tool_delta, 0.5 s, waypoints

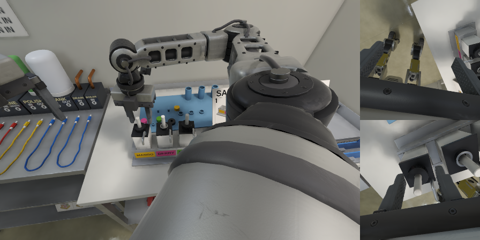R -129 352 346, 0 100 0, 100 0 -8, 48. L -272 204 162, 0 100 0, 49 0 87, 110. Base. Head -61 46. Camera 538, 0 72 70, 100 0 0

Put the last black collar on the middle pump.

R617558530500500436500 L500500500
